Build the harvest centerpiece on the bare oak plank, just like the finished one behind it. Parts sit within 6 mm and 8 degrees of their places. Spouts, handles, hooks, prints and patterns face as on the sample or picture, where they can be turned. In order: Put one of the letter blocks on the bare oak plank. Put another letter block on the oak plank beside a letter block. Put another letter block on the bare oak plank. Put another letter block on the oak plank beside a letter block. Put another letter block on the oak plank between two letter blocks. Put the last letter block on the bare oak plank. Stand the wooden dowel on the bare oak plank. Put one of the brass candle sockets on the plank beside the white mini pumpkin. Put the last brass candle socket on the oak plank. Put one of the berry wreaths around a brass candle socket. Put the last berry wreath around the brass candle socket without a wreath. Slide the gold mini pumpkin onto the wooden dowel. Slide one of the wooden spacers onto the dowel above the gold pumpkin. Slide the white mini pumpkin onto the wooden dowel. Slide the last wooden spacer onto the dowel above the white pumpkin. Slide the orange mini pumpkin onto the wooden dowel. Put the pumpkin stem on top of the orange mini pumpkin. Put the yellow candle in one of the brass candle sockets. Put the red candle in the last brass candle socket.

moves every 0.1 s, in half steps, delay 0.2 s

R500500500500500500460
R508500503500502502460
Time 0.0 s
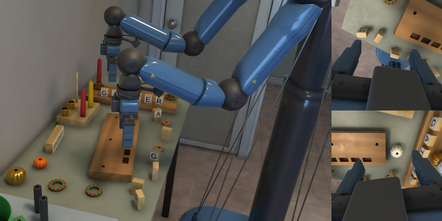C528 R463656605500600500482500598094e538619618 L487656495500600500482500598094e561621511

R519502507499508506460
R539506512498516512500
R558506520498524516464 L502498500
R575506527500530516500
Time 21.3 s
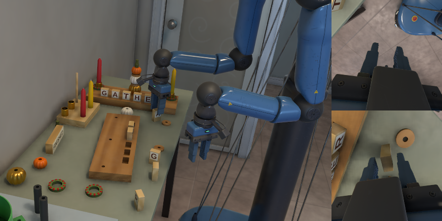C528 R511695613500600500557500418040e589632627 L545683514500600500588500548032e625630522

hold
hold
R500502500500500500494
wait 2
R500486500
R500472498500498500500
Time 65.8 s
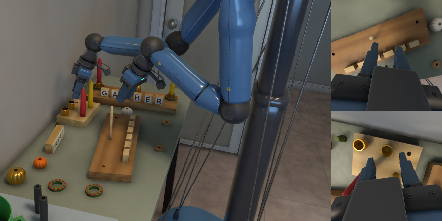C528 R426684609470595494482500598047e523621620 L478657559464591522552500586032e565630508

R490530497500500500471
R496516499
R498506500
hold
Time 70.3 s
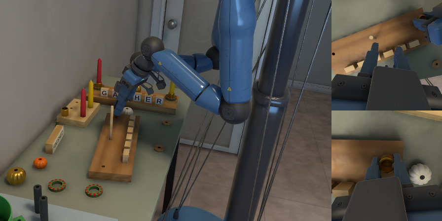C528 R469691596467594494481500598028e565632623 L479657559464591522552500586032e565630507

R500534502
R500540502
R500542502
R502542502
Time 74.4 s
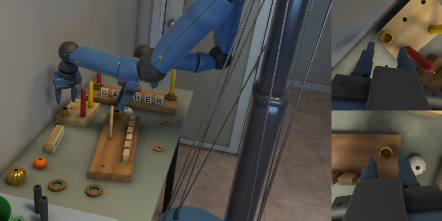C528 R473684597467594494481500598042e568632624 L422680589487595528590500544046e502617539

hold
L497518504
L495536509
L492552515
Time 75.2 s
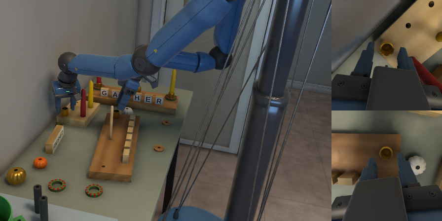C528 R473684597467594494481500598042e568632624 L420692593487595528590500544046e497613542

L500506502
hold
L500500500
hold
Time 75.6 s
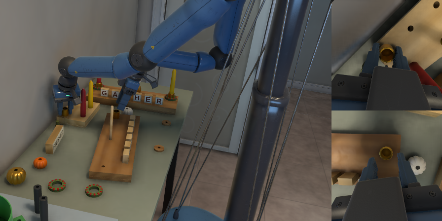C528 R473684597467594494481500598042e568632624 L419695593486595528590500544027e494610544

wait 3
L500484500
L502466498
L507454491500496500500
L513448480500490500500
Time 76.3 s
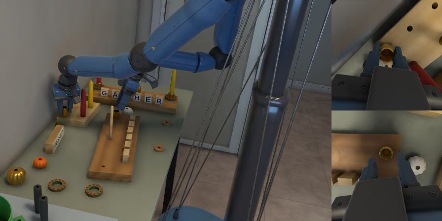C528 R473684597467594494481500598042e568632624 L419693593486595528590500544027e495611544

L526462455500478498500
L540482431501466496500
L550494416499458496500
L553496411498456498500
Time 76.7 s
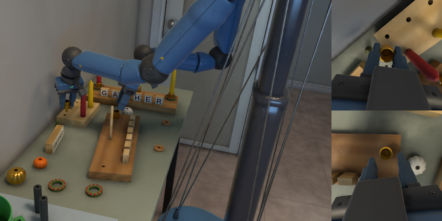C528 R473684597467594494481500598042e568632624 L424684586484595526584500555027e504618539

L552496406498454498500
L551496408501452496500
L553498409500450498500
L553502409500448500500
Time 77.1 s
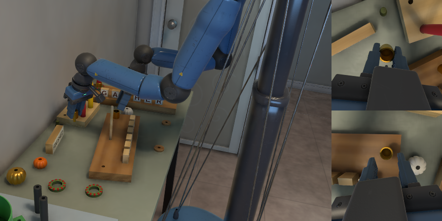C528 R473684597467594494481500598042e568632624 L435683566478596518560499580027e521628528

L553502409500446502500
L555502409500446502500
L557504409498446502500
L557504409497446504500
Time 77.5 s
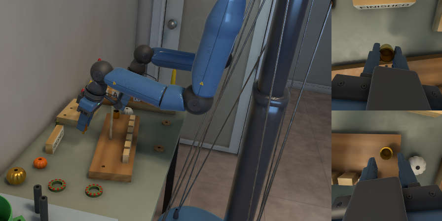C528 R473684597467594494481500598042e568632624 L447683545472596509524498597027e538632520

L557502409497446504500
L557502413498448502500
L551502422498454502500
L543502435498462502500
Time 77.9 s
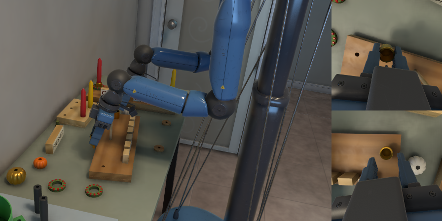C528 R473684597467594494481500598042e568632624 L460684525469595495482499598027e555632516

L531502454498474502500
L518502472498484500500
R500500500 L506500489498492500500
hold
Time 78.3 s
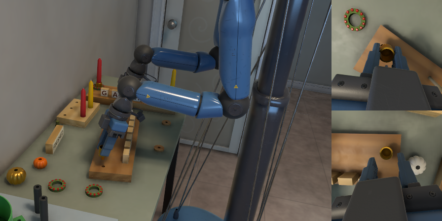C528 R473684597467594494481500598042e568632624 L468684513470594487458500591027e566630517

L500500500
hold
L502500500
L502510500
L502522500
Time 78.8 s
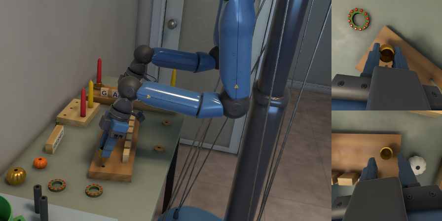C528 R473684597467594494481500598042e568632624 L469684512471594485456500590027e566630517

L502524500
L500520500
L500518500
L500516500
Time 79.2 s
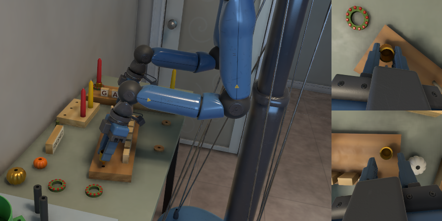C528 R473684597467594494481500598042e568632624 L469688512470594485456500590027e566630517

L500516500
L502520500
L500520500
hold
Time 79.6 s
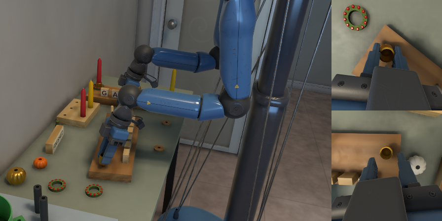C528 R473684597467594494481500598042e568632624 L469691512470594485456500590027e566630517

hold
L500524500
L500528500
L500528498
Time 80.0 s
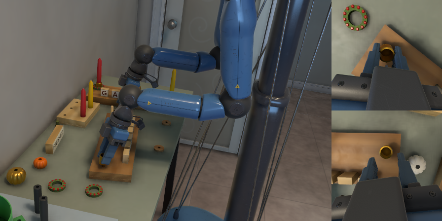C528 R473684597467594494481500598042e568632624 L469691512469594485456500590027e566630517

L500528498
hold
hold
hold
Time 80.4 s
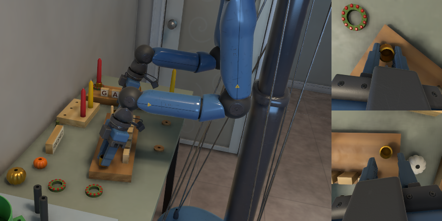C528 R473684597467594494481500598042e568632624 L469693512469594485456500590027e566630517

L500526500
L500532500
L500532498
L500530498
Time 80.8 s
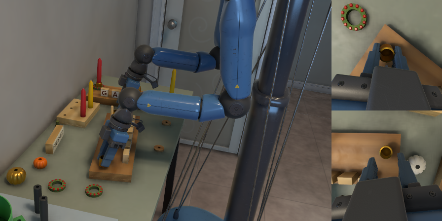C528 R473684597467594494481500598042e568632624 L469694512469594485456500590027e566630517

hold
L502530498
hold
hold
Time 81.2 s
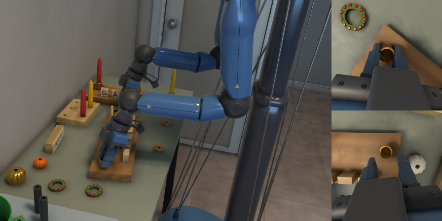C528 R474684597467594494481500598042e568632624 L469695512469594485456500590027e566630517

L502516498
L502504498501502496514
L502502498
hold
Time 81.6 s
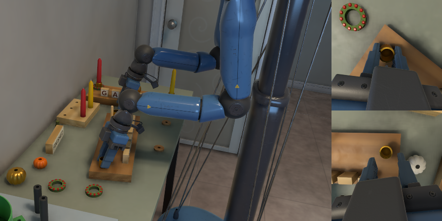C528 R473684597467594494481500598042e568632624 L469695512469594485456500590027e566630517

hold
hold
L500500500
hold
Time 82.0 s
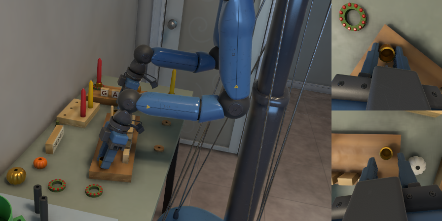C528 R473684597467594494481500598042e568632624 L469695512470594485457500590038e566631517

hold
L504486503
L510472503500498500532
L512462504502498498500
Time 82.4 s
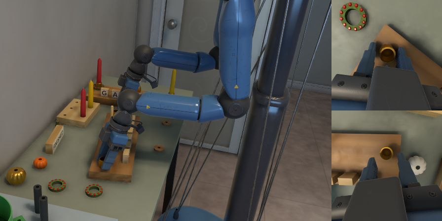C528 R473684597467594494481500598042e568632624 L469695512470594485457500590041e566630517

L508460499505494497500
L491470479509480491500
L476484456514464484500
L475500436517456476500
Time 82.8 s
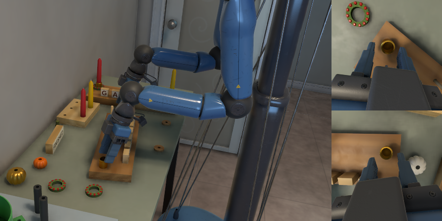C528 R473684597467594494481500598042e568632624 L471687512472595486455500589052e567630517

L483508423520454475500
L492512426517460478500
L498514441512470484500
L500510460507480491500
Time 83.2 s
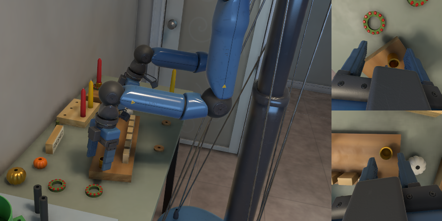C528 R473684597467594494481500598042e568632624 L466686499491599493429498571073e550632518

L501504476505488497500
L501502490502494498500
hold
hold
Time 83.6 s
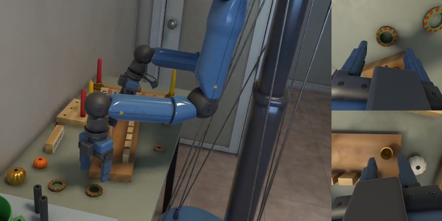C528 R473684597467594494481500598042e568632624 L466688489500600500418500557073e542632516

hold
L500516502
L500536502
L500554500
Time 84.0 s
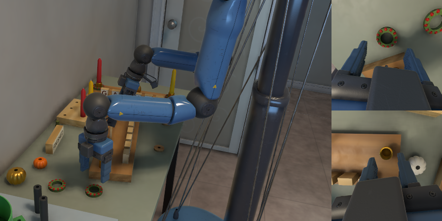C528 R473684597467594494481500598042e568632624 L466689489500600500418500557073e541632516

L500562500
L500552500
L500532500500500500472
L500516500
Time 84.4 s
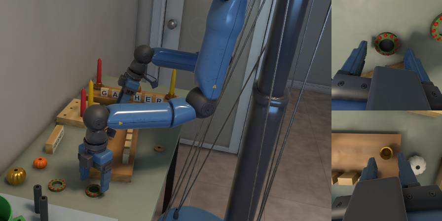C528 R473684597467594494481500598042e568632624 L466700489500600500418500557073e541632515

L500508500
hold
hold
hold
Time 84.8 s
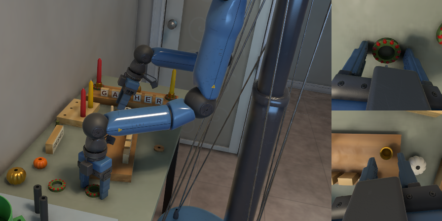C528 R473684597467594494481500598042e568632624 L466705489500600500418500557063e540632515

hold
L500500500500500500494
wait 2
L500482502
L499466504500502502500
L501454510500512502500
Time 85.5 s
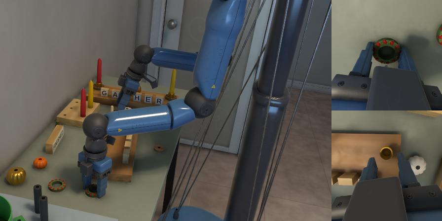C528 R473684597467594494481500598042e568632624 L466705489500600500418500557049e540632515

L501446520500524500500
L501444533500532498500
L501446538502534498500
L500454542502536500500
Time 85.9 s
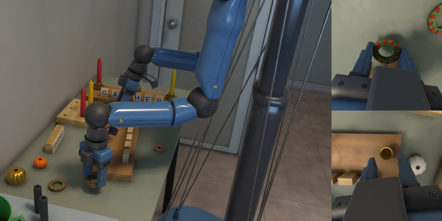C528 R473684597467594494481500598042e568632624 L466695491499600500423499564049e542632516

L502464547500536500500
L506478545500530500500
L506488541500524500500
L504494531500518500500
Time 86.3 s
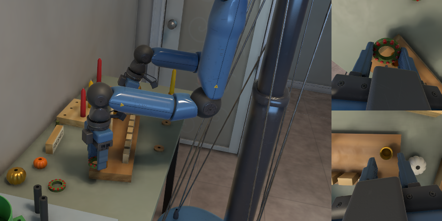C528 R473684597467594494481500598042e568632624 L466685501500600500444500583049e544632517

L503498519500512500500
L503500508
L500500502
hold
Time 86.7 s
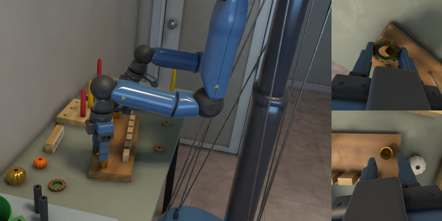C528 R473684597467594494481500598042e568632624 L467683508500600500456500590049e546632518

hold
L507504511
L513512522
L511520520
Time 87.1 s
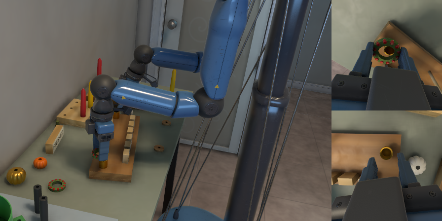C528 R473684597467594494481500598042e568632624 L467683508500600500457500590049e546632518

L507524511
L503522505
L500518502
L500516500
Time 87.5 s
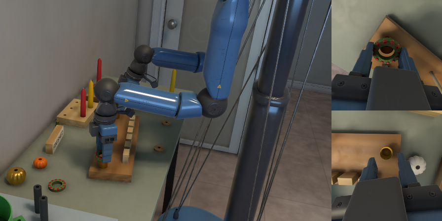C528 R473684597467594494481500598042e568632624 L469688512500600500457500590049e549632518

L500514500
hold
hold
hold
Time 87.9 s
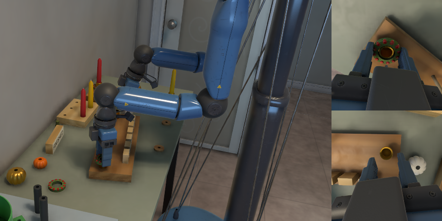C528 R473684597467594494481500598042e568632624 L469691512500600500456500590049e549632518

L500512500
L500526500
L500524500
L500518500500500500516
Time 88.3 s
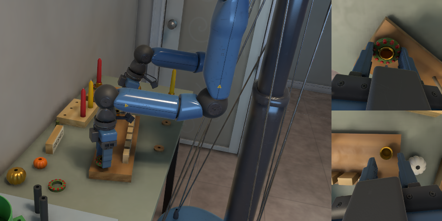C528 R473684597467594494481500598042e568632624 L469693512500600500457500590049e549632518

L500510500
hold
hold
hold
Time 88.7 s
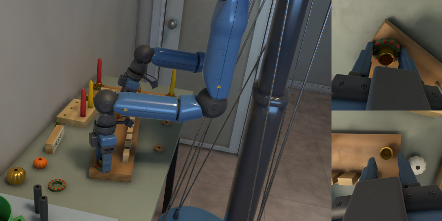C528 R473684597467594494481500598042e568632624 L469697512500600500456500590058e549632518

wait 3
R498496514500502498500 L500484500500500500507
R498492532501506494500 L498470498
R494488558501510490500 L485470492
R489484579502512488500 L466478481
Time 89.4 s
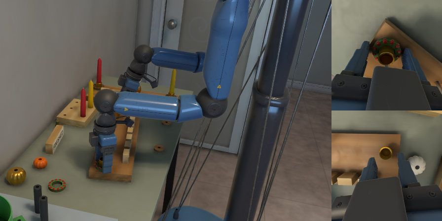C528 R473684598468595494482500598042e568632624 L469695512500600500457500590065e549632518

R487480591502514488500 L442486466
R487480595502516486500 L422492451
R486480597502516486500 L413492443
R486478597502516486500 L415494444
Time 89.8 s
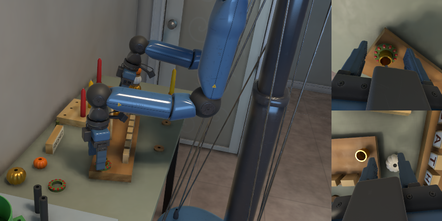C528 R471681614475597497491500600042e564632623 L462690508500600500457500590072e542632517

R488478597502516484500 L426494451
R490480598500516484500 L439494459
R491480596500516486500 L458494472
R489478593500516486500 L476496483
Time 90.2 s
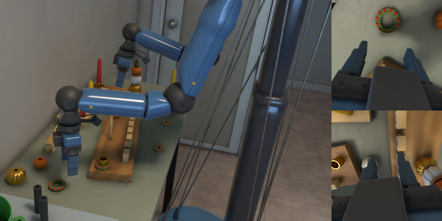C528 R468676636486599500503500600042e554631625 L444689496500600501457500590072e522629512

R491480581500514488500 L491498493
R493484566499512490500
R496488546501508494500
R496492528501504496500 L500500500
